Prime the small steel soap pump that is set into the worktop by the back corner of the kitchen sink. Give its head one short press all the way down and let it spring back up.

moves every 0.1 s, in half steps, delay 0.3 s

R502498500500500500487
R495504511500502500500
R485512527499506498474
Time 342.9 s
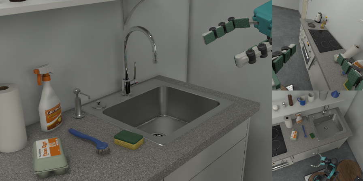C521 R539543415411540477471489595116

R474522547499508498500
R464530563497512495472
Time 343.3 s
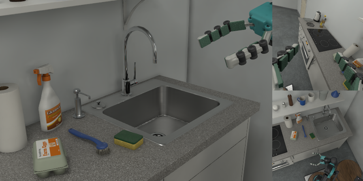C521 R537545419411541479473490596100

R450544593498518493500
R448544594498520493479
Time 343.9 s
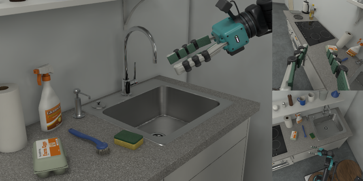C521 R521558445412546493489495599054

R450542595498520493500
R450542595498520493480
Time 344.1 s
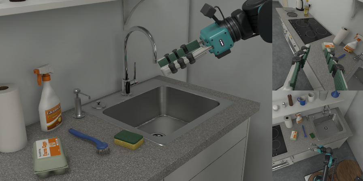C521 R517562453412548496493496600046

R451542595498520493500
R451542595498518493479
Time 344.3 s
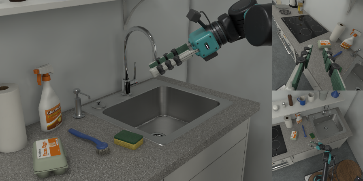C521 R510568465414550503502498600028

R450540595498518493500
R450540595498520491500
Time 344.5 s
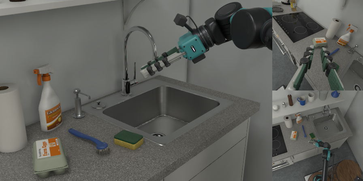C521 R505573475415553508508499600016

R450540595498520491500
R451540595498520493500
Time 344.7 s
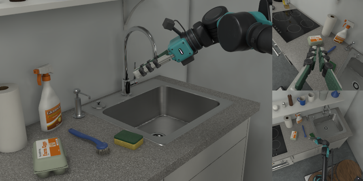C521 R499577485417555512514500599003

R450540595498518493500
R450540595498518493500
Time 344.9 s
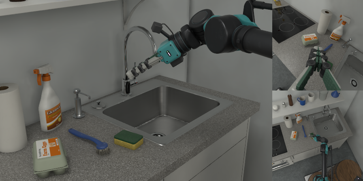C521 R493582496420557517521500598000

R450538595498518493500
R452538593498520493500
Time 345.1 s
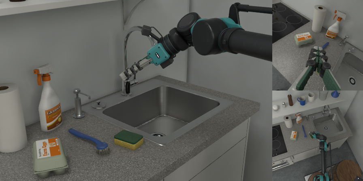C521 R489585503422559521526501597000

R450538593498520493500
R448538592498518493500
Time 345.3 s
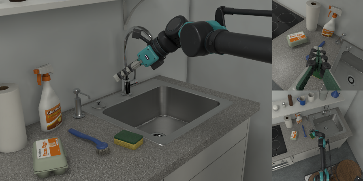C521 R482591516426562525533501594000

R448538594498518493500
R448538592498518493500
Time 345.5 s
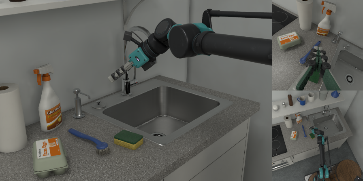C521 R477595526429564530539501592000

R448538592498520493500
R446538592498520493500
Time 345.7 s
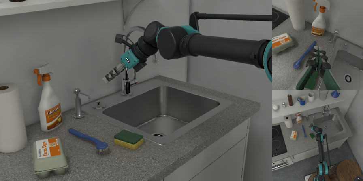C521 R471600536433566533545501589000

R444538591498518493500
R444536591498518493500
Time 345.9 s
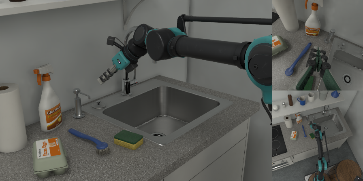C521 R465604546437568536551501586000

R446534583497516495500
R447530573499510498500
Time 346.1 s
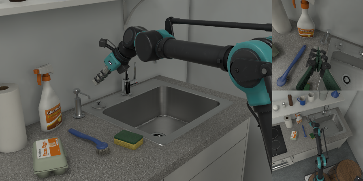C521 R459609555441571540557501582000

R453524563500506498500
R460520554
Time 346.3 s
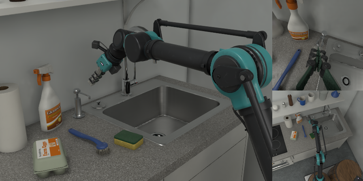C521 R453613565446573542562501579000

R465516541
R474512529
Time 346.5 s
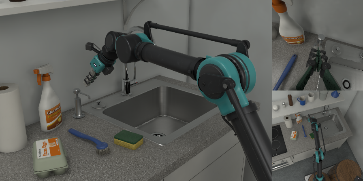C521 R447616573448574543564501577000

R484504515
hold
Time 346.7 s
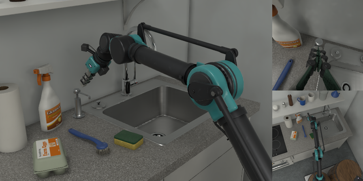C521 R443619578448574543565500576000

R500496500
hold
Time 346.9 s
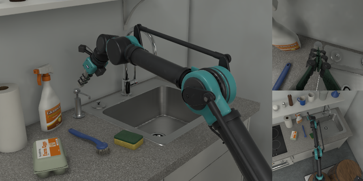C521 R440620581448574544565500576000

hold
hold
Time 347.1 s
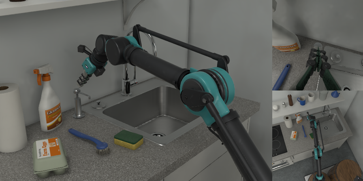C521 R439620581448574544565500576000

hold
R504494499
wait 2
R502496499
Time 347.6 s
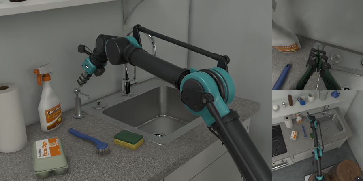C521 R439620581448573544565500576000

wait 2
R498498501
R495498505
R492498506
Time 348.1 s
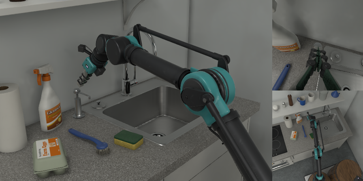C521 R440620581448573544565500576000

R494498507
R494500507
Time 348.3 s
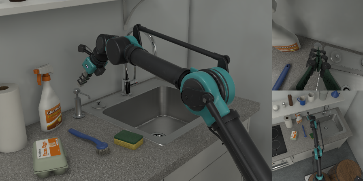C521 R439620581448573544565500576000

R494500507
R494500507
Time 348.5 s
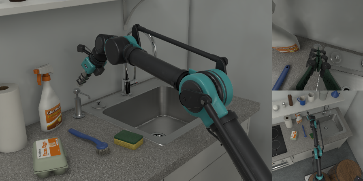C521 R438620582448574544565500576000

R494500507
R494500507
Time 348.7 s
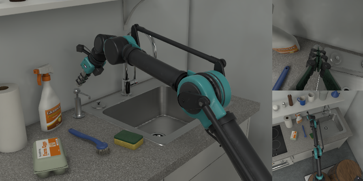C521 R438620583448574544565500576000

R495502505
R495502505
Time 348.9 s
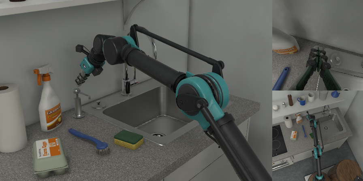C521 R437620583448574544565500576000

R495502505
R495504505
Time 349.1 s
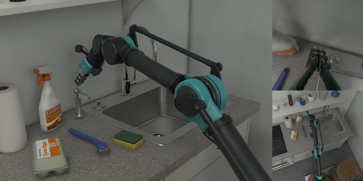C521 R436621585448574544565500576000

R497506503
R500508500
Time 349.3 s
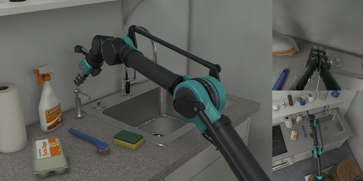C521 R435622585448573544565500576000

R502508499
R502508499
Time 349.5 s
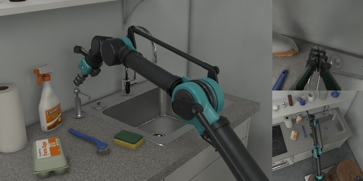C521 R434622586448573544565500576000

R502508500
R502510500
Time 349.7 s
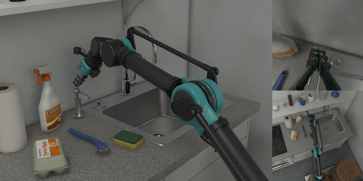C521 R434624586448573544565500576000

R502512500
R502514500500500500500
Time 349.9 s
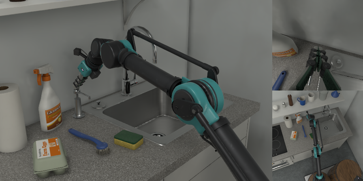C521 R434625586448573544565500576000

R502516500
R502518500
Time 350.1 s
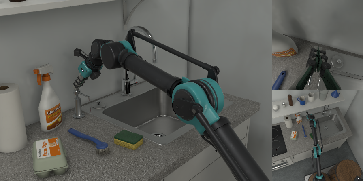C521 R434625586448573544565500576000

R502520500
R502522500
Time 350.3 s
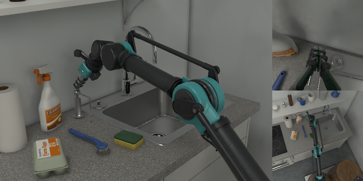C521 R434626586448573544565500576000

R502524500
R502526500
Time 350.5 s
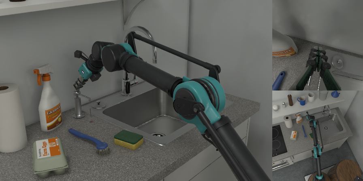C521 R434627586447572545565500576000

R502498500500500500500
R500498500497500497500
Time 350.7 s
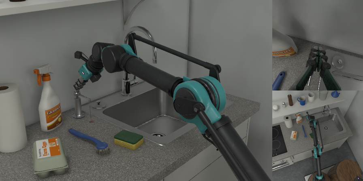C521 R434627586447572545565500576000

hold
hold
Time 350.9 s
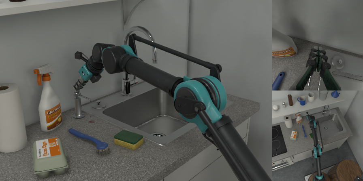C521 R434628586446571545565500576000

hold
hold
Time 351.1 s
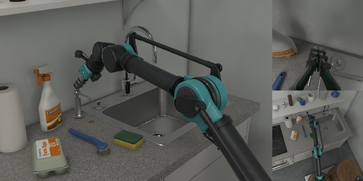C521 R434626586447572545565500576000

R502490500497500497500
R502474500
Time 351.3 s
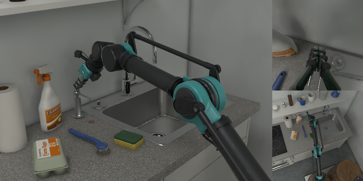C521 R434626586447572545565500576000

R505466497
R511462490502500500540
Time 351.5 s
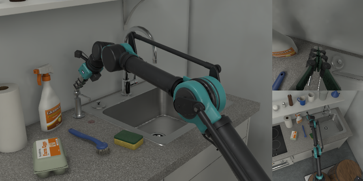C521 R434626586447572545565500576000

R526466478502500500540
R541474467500500500540
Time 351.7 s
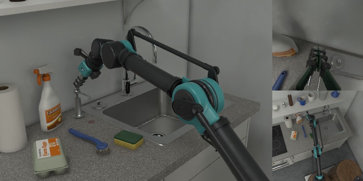C521 R434624586448573544565500576000

R559480453500500500540
R572482442500500500540
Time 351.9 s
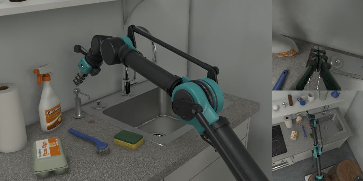C521 R435620585448573544565500576000

R581480434500500500540
R583478432498500500540
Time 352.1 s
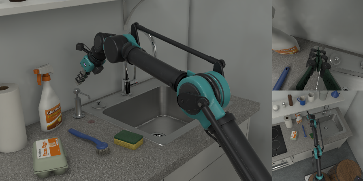C521 R437618583448573544565500576000

R578478435498500500540
R573478440498500500540
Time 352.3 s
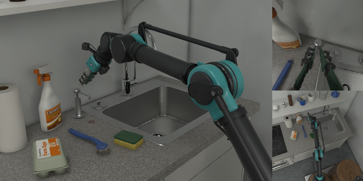C521 R446616576448573544565500576023

R563482448500500498540
R551484459500500498537
